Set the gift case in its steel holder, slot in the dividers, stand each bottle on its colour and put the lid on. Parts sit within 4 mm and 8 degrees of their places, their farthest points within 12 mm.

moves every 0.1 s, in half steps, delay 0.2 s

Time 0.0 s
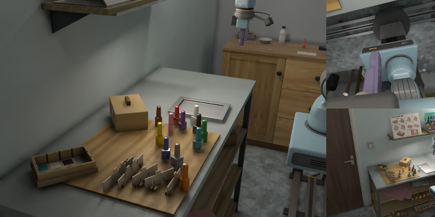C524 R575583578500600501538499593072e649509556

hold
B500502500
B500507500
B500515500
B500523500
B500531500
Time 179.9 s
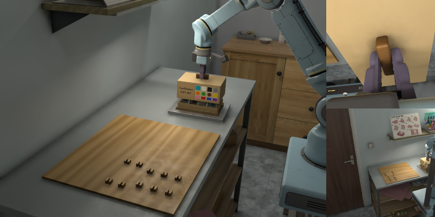C524 R543626598501600500534500594014e588533545

hold
hold
hold
R499500502
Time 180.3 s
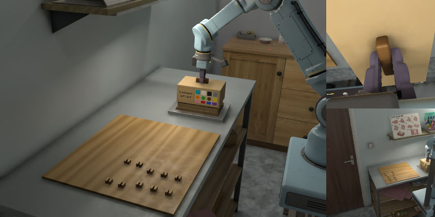C524 R543627597501600500534500594014e588533546

R499504502
R500508500
R500508500
R500508500
R500510500
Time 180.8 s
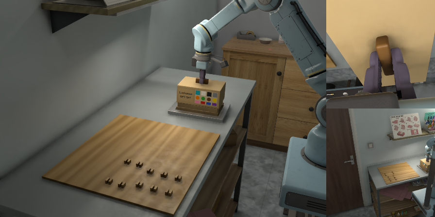C524 R543629597501600500534500594014e588534546

R501510498
R500508500
R500508500
R500510500
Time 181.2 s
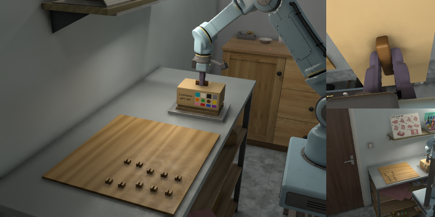C524 R543631597501600500534500594014e587535547

R500510500
R500510500
R500510500
R500508500
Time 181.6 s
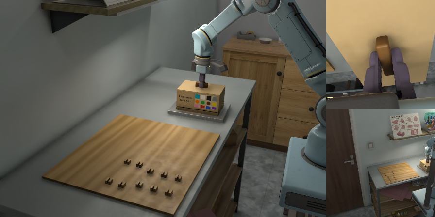C524 R543633597501600500534500594014e586536547

hold
R500500500
hold
hold
hold
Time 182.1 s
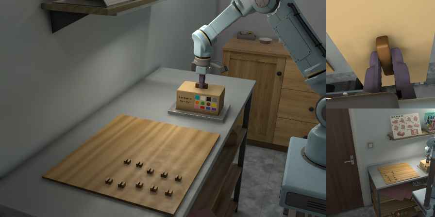C524 R543633597501600500534500594014e586536547

hold
hold
R500500500500500500512
hold
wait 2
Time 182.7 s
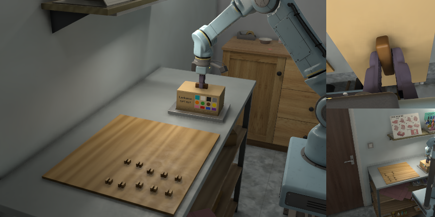C524 R543633597501600500534500594024e586536547

hold
hold
R501476498500500500534
R501450496
R507428489
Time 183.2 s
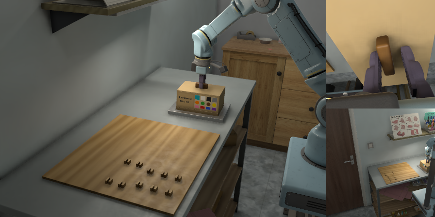C524 R543631597501600500534500594026e587535547

R515422481
R529424471
R535434464
R532454467
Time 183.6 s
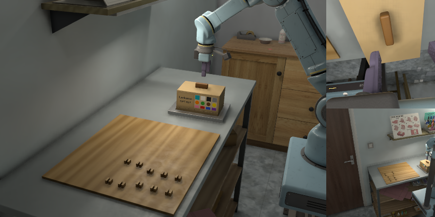C524 R546616593500600500534500594060e594527540

R523472475
R511486489
R503496497
hold
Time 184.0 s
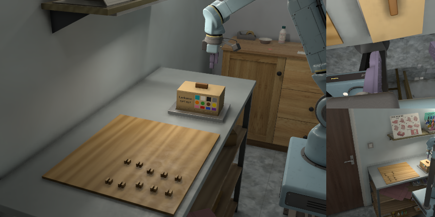C524 R552608588500600500534500594060e600522534

hold
hold
hold
hold
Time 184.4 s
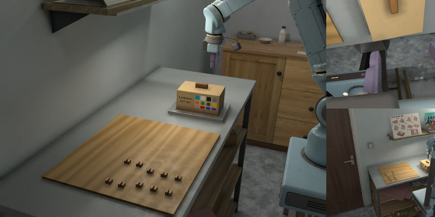C524 R552608588501600500534500594060e600522534

hold
hold
hold
hold
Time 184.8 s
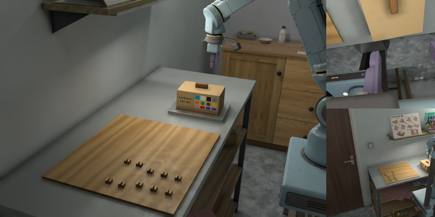C524 R551608588501600500534500594060e600522534

hold
hold
hold
hold
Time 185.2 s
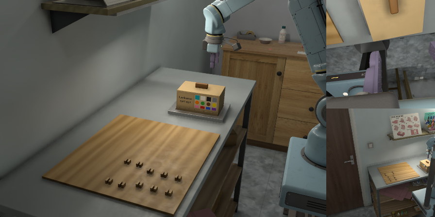C524 R551608588501600500534500594060e600522534

done
